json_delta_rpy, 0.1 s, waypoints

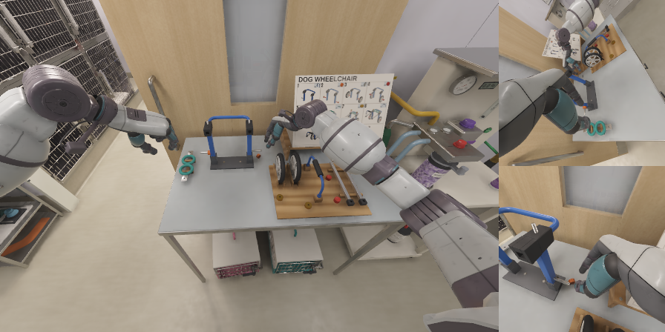R 777 -125 995, -9 44 -89, 100 6 -7, 9, tips 21 37 153, 24 79 155, 9 54 92. L 562 241 1163, 32 11 -94, -34 94 0, 16, tips 22 -32 153, 23 -84 155, 9 -54 93. Head -3 47. Camera 124 -4 1536, 68 -3 -73, -5 -100 0

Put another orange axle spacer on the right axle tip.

{"right": {"position": {"x": 28.8, "y": 8.4, "z": -14.2}, "rotation": {"roll": -6.0, "pitch": -5.0, "yaw": 16.4}, "thumb": {"thumb_x": 0.2, "thumb_y": 0.5, "thumb_z": 0.5}, "index": {"index_x": 0.0, "index_y": 0.6, "index_z": 0.8}, "middle": {"middle_x": 0.0, "middle_y": 0.0, "middle_z": 0.1}}, "left": {"position": {"x": 0.5, "y": 0.2, "z": -0.4}, "rotation": {"roll": -0.4, "pitch": 0.3, "yaw": 0.0}, "thumb": {"thumb_x": 0.2, "thumb_y": 1.0, "thumb_z": -0.2}, "index": {"index_x": -0.1, "index_y": 0.1, "index_z": -0.5}, "middle": {"middle_x": 0.2, "middle_y": -0.1, "middle_z": -0.7}}, "head": {"pan": 0.5, "tilt": -0.3}}
